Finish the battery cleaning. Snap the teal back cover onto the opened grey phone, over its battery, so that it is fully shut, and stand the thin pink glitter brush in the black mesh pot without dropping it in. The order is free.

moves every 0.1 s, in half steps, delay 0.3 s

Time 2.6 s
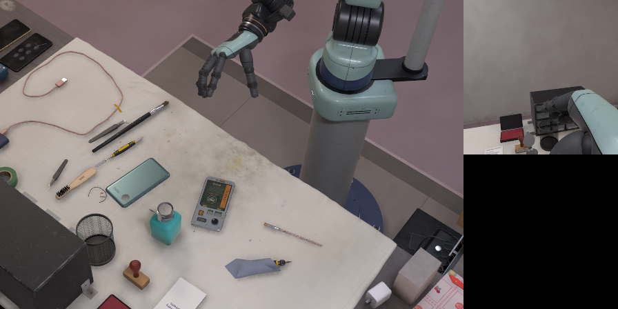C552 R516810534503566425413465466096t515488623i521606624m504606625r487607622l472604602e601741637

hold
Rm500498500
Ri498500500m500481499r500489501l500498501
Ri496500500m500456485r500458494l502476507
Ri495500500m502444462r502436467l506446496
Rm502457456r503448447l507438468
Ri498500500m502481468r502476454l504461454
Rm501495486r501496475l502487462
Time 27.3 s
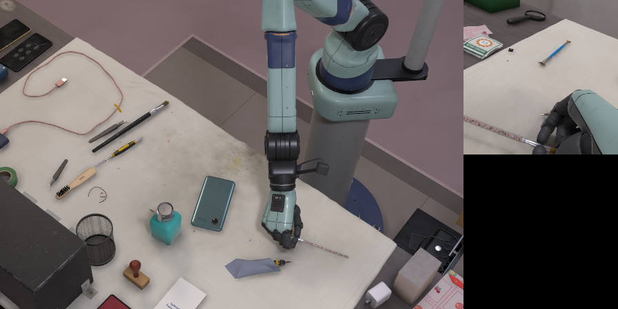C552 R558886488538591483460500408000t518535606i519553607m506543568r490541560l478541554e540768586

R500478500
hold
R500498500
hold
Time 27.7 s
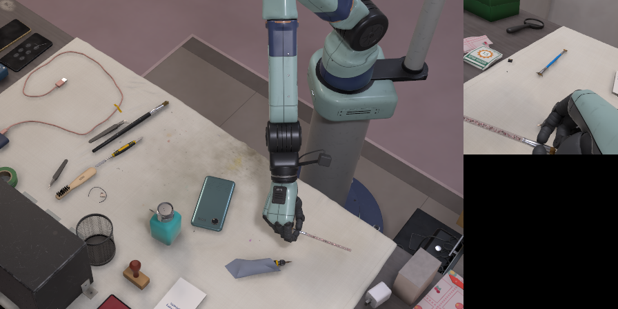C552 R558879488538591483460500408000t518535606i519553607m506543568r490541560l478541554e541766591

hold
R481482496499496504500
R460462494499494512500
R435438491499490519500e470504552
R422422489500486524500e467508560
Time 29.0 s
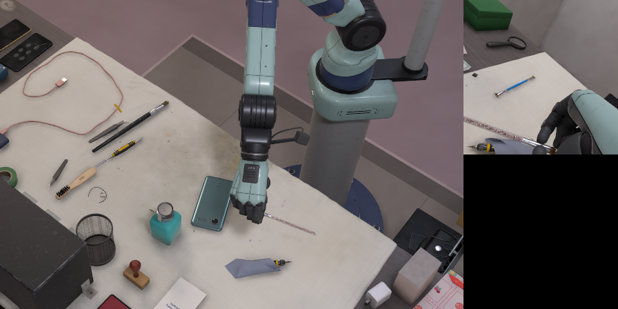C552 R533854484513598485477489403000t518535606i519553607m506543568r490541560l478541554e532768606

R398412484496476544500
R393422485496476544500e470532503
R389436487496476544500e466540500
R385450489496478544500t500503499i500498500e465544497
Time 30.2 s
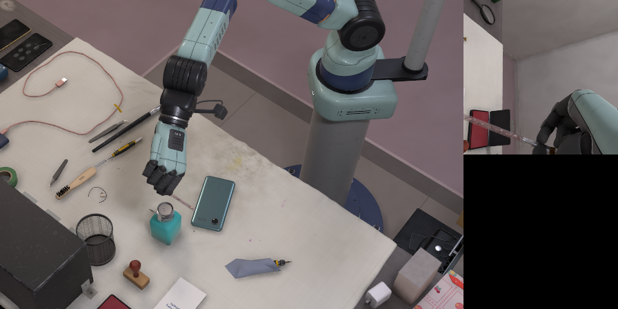C552 R472821477449581471531486406000t518535606i519552608m507544566r490542559l478541553e516789607

R391520498497480539500
R408546501497484532500
R431564500498488523500e479576488
R453564501500492517500t500503499i500498499
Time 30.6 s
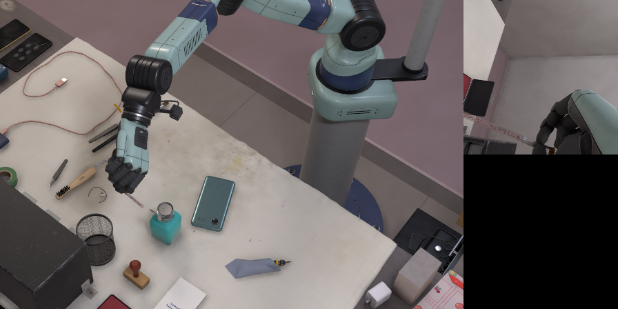C552 R451819475435566461546494412000t518536606i519552608m507544565r490542558l478541552e511802603

R473546500m500500501r500500501l501500501
Rm500500502r500500502l501500502
R496508502499500502500
Rm500500502
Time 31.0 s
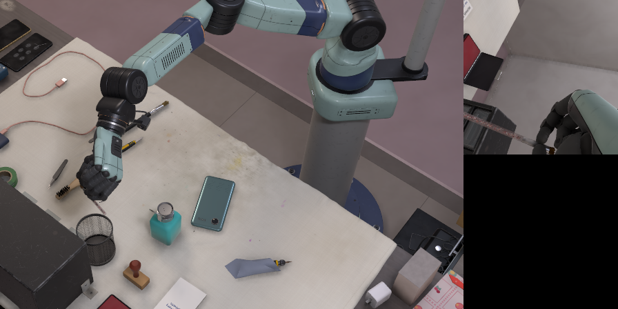C552 R439829475430556456553499415000t518536606i519552608m507544565r490542558l478541552e508813601

hold
hold
R500526500499500502500
R500552500498500503500
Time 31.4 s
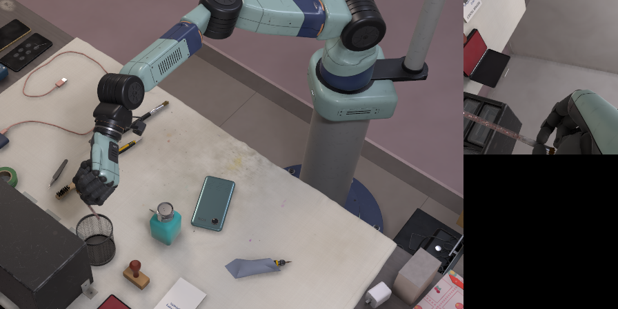C552 R438831475429555456553500415000t518536606i519553608m507544567r490542560l479541554e508813601

R499582502498500506500
R500592500497500505500
R500594503499500502500
R503588502502500497500e493548507
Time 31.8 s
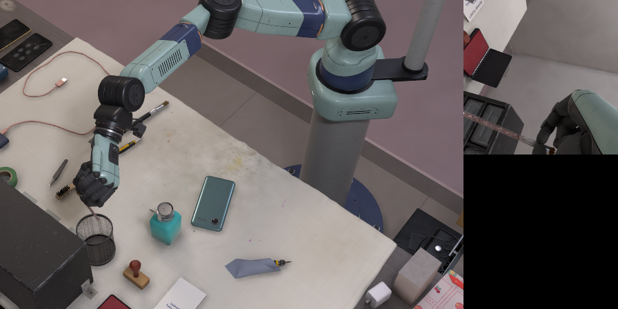C552 R438835476429554455553500415000t518536606i519553608m507544567r490542560l479541554e507816603

R505576503505500493500e494540501
R506568502505500493500e497534498
R503552502503500495500
R503540502
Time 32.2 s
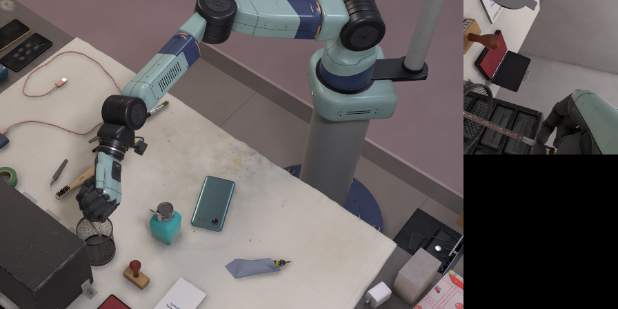C552 R439850476428553455553500415000t518536606i519553608m507544567r490542560l479541554e505824605

R503528502
R503522502
R502514501
R500508500
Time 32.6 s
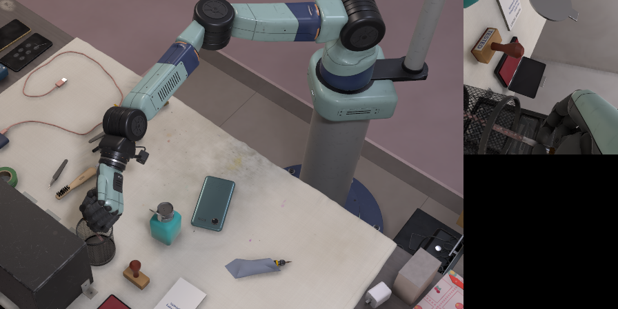C552 R439859476430556456553500415000t518536606i519553608m507544567r490542560l479541554e505827605

hold
hold
Ri501496498
Ri501497498
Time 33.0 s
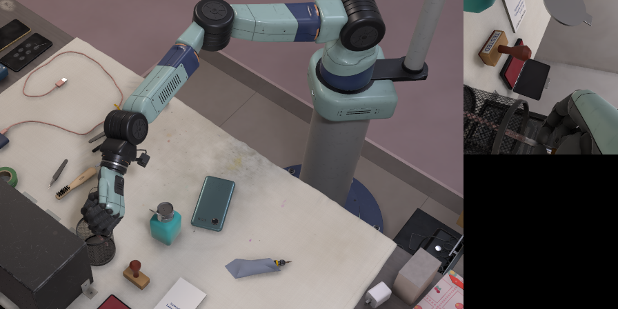C552 R440861476430556456553500415000t517536606i519553608m507544567r490542560l479541554e505828605

Rt500501499i500498499
Rt500501500i499500500
Rt500498500i499503500
Rt500495501i499505500
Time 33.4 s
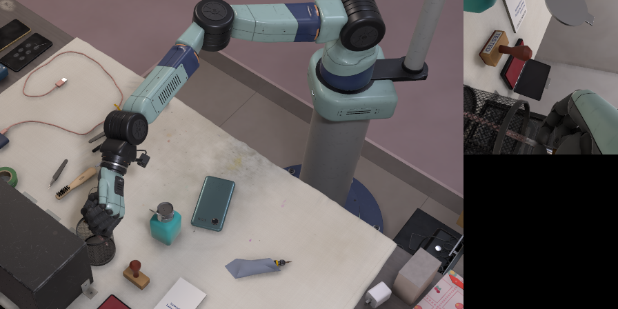C552 R440861476430556456553500415000t517536606i519553608m507544567r490542560l479541554e505828605

Rt500489500i499513500m500500502r500499502l500500501
Rt499481503i497523500r500500502l500499503
Rt498479508i497525506m500500502r500500502l500499504
Rt497486506m500499505r500500502l501498503
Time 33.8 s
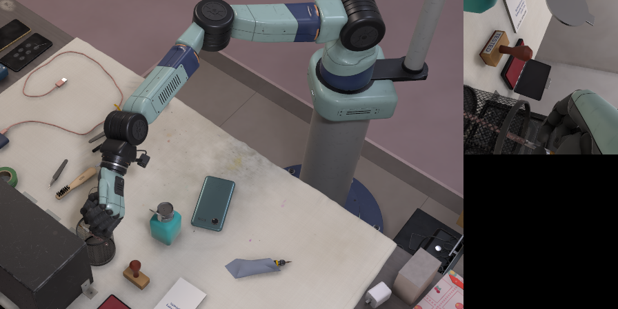C552 R440862476430556457553500415002t517533607i519556608m507544567r490542560l479541554e505828605

Rt499493503r500500502l501499502
Rt498498500r500500502l500500502
Rr500500502
Rt501500500
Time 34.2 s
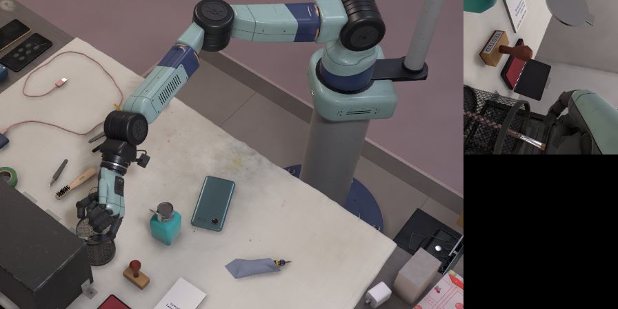C552 R440862476430556456553500415036t514511614i515583614m507543573r490542563l479539558e505828605

Rr500499501
Rr500499501l501500500
R505494503
R513482509
R526462516
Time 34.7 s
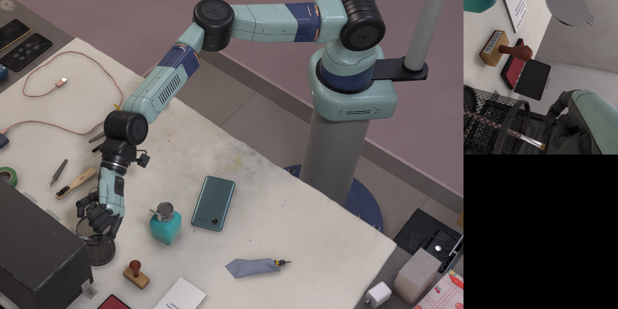C552 R440861476430556456553500415037t515511613i515583614m507543574r490541565l478539560e505828605

R539446525
R553430536
R565424546
R572424554
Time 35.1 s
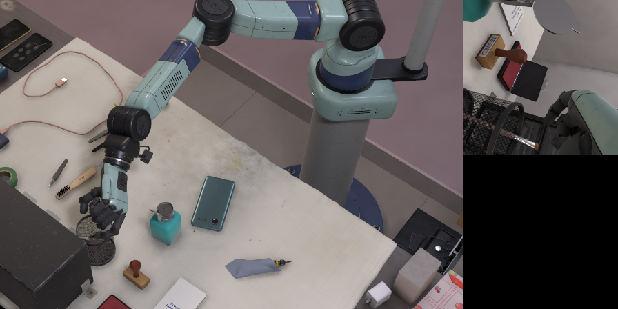C552 R442858478430556457553500415037t515511613i515583614m507543574r490541566l479539560e505825607

R570434553
R561444549
R549458538e517452549
R535470527e512472535
